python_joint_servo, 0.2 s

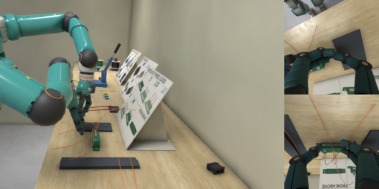R joints 73 32 -61 119 47 -102 -4, 417 -13 67, 34 4 -94, -8 100 1, 46, tips 0 -32 146, 12 31 147, -12 31 147. L joints 111 54 -104 110 99 -62 -42, 420 113 75, -7 -2 -100, 44 90 -5, 1, tips 0 11 129, 12 -1 128, -12 -13 131. Torso joints 450. Base. Camera 421 -1020 435, 21 95 -22, 98 -19 9
right.servo_j([1.273, 0.554, -1.072, 2.073, 0.814, -1.781, -0.077])
right.gripper.move(0.046)
right.move_thumb(0.000, -0.032, 0.146)
right.move_index(0.012, 0.031, 0.147)
right.move_middle(-0.012, 0.031, 0.147)
left.servo_j([1.934, 0.934, -1.812, 1.920, 1.728, -1.086, -0.730])
left.gripper.move(0.001)
left.move_thumb(0.000, 0.011, 0.129)
left.move_index(0.012, -0.001, 0.128)
left.move_middle(-0.012, -0.013, 0.131)
torso.move(0.450)
base.move(0.000, 0.000, 0.000)

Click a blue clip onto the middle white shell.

right.servo_j([1.269, 0.552, -1.094, 2.039, 0.812, -1.754, -0.081])
left.servo_j([1.933, 0.933, -1.812, 1.918, 1.728, -1.086, -0.731])
left.gripper.move(0.000)
left.move_thumb(0.000, 0.005, 0.125)
left.move_middle(-0.012, -0.004, 0.127)
